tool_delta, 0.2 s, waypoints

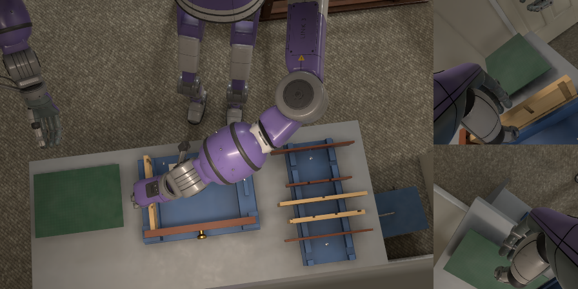R -461 1062 246, 12 27 -95, -4 96 27, 16, tips 15 31 124, 21 62 125, 4 63 125, -12 63 122. L -168 1074 115, -1 100 -5, 99 2 17, 28, tips 15 -25 124, 22 -69 126, 5 -68 125, -13 -68 122. Base. Camera 1193, 0 98 22, 100 0 0

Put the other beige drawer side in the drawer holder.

R500500500500500500501t500500500i501500500m500500500r500501500 L491526489507494488501t500501500i500500500m499500500r500499500 B500500500
